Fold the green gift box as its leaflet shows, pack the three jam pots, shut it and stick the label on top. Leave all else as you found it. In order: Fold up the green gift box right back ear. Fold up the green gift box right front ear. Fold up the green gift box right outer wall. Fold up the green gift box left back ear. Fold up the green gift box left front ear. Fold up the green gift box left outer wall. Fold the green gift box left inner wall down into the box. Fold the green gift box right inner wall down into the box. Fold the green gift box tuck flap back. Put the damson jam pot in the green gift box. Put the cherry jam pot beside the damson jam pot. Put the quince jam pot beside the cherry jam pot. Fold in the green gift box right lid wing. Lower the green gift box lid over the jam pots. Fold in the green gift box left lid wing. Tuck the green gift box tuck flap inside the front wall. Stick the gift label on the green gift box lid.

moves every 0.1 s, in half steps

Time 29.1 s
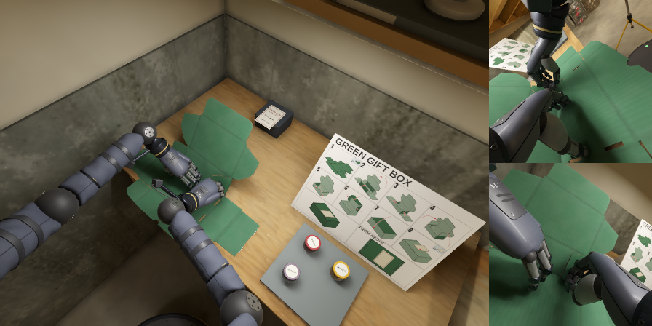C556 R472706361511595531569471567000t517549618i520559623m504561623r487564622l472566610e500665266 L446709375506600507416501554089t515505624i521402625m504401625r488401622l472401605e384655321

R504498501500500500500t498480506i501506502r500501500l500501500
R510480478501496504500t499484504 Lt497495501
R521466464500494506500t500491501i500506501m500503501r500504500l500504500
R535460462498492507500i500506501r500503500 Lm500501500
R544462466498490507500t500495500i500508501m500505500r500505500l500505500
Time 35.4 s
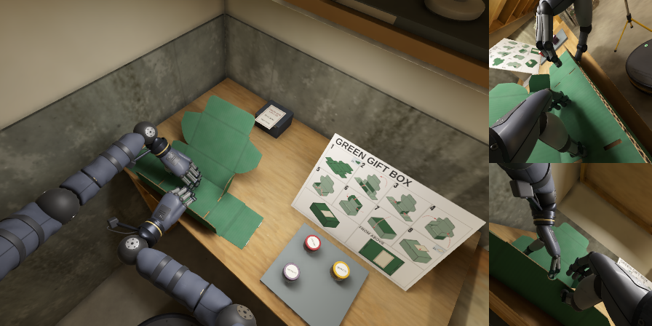C556 R451693344528581552538441571030t517528623i521572626m504572625r487573622l472574610e498672259 L446709375506599508416501554089t514505625i521402625m505401625r488401622l472401605e385655321

R461524453481500508500t501498500e495486518 Lt505498500i500499501
R481516479t499495501e497494509 Lm500501500
Rt498495501e497498503 Lt506498500
Rt498496501
Li500500499
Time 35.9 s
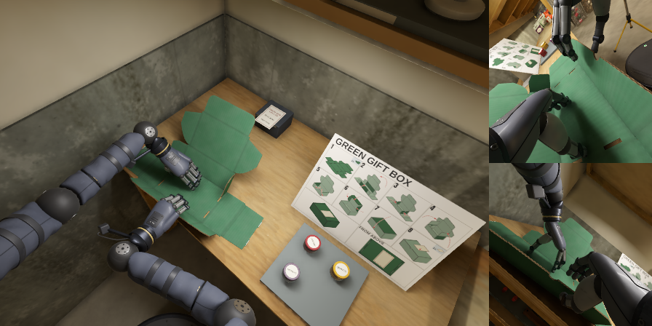C556 R447695339526584547540446574035t516522624i521572626m504572625r487573622l472574610e497670261 L446709375506599508416501554089t514505624i521401626m505401625r488401622l472401605e385654321

Lm499501500
hold
R500502500 Lt507497501
R498502499
hold
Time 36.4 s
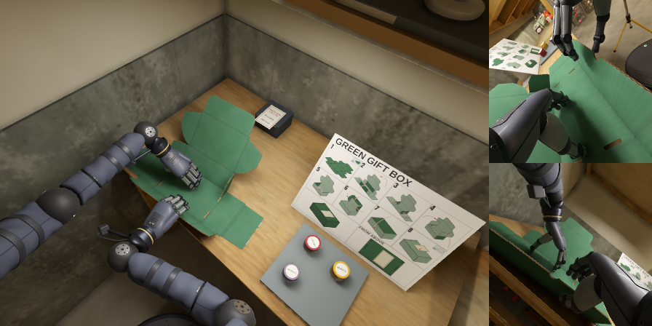C556 R447695339526584547540446575036t515521625i521572626m504572625r487573622l472574610e497671261 L446709375506599508416501555089t514505624i521401625m504401625r488401622l472401605e385654321

hold
R501502502
R508502500499502502500t500501500i500499500m500499500r500499500l500499500 Li500501500
R537508483492504509500 Lt508497501m499501501
R570514462484506517500i500499500m501500500r500498500l500498500e568512463
R595518448482508524500t500506499i500496499m500499500e590510445 Lt508497501
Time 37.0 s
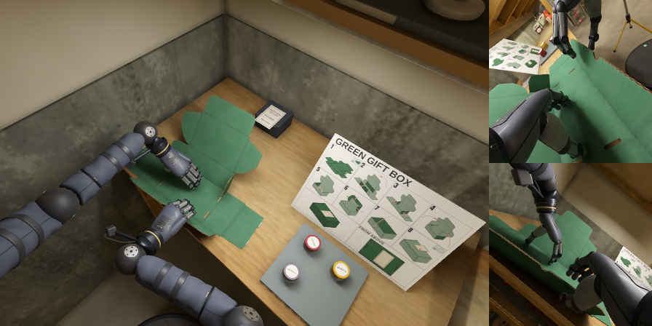C556 R454697334521589541545454576034t515522625i521571626m504571625r487571622l472573610e504672257 L446709375506599508416501555089t514505624i521402625m504401625r488401622l472401605e385654321

R602518444480510525500t500501500i500499500m499500500r500498500l500498500e591506435
R585516457483508520500t500505499i500497499m500499500e573502444
R561510475488506514500t499500500i500499500m500498500e551498462
R538498501t500504499i500498500m500499500e529492485 Lt507496501
R523488522500502500500t501509498i500496499m500498499e512488505
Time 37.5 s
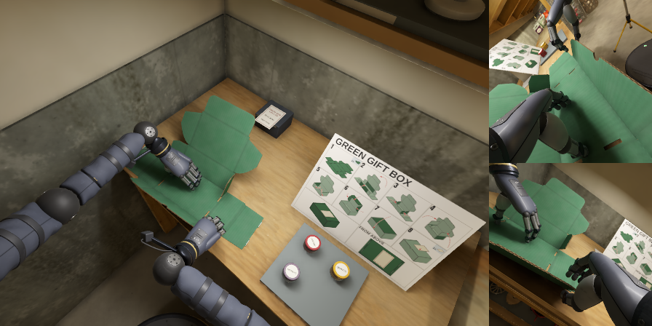C556 R474700324508595529556472578028t515527624i521568625m504570625r487570622l472572610e522672244 L446709375506599508416501555089t516505624i521402625m504402626r488401622l472401605e385654321

R519480536503500497500t500498500i500501500m500499500e507488517 Lt506496501m501500500
R519476542505500496500e506486519
R511478545508496498500t499494502e505486517 Lt505496501
R501480546509492502500t500498501e503488516
R488490543509492503500t501501500e498492515 Lt504496501
